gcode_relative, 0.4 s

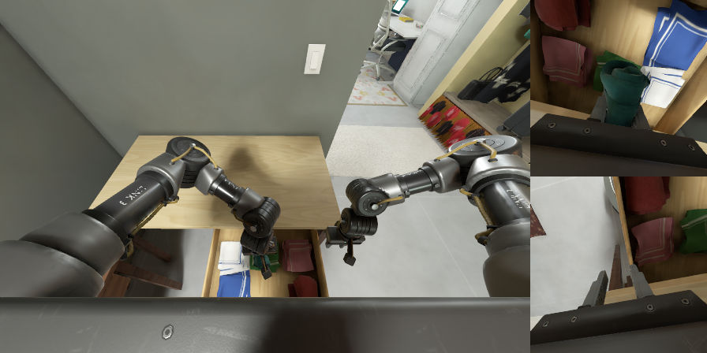R 328 -258 831, 0 0 -100, 0 100 0, 40. L 309 14 808, 8 -4 -100, -4 100 -4, 30. Base. Head 0 52. Camera 125 0 1503, 61 0 -79, 0 -100 0

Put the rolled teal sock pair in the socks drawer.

T2 G91 G1 X-47.0 Y-19.1 Z-24.8 A-1.6 B0.2 C-2.1 S29.6
